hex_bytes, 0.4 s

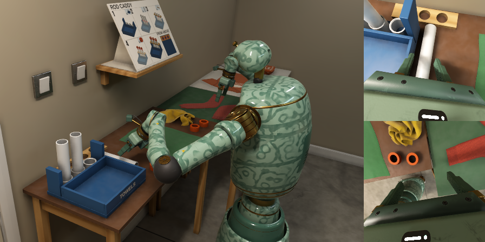R 258 630 1717, -18 98 8, 42 1 91, 110. L -192 724 1230, -62 77 14, 41 16 90, 52. Base. Camera 805, 3 42 91, 100 -7 0

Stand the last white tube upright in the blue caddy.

800800800800800800000715855A2280080080087D800800800
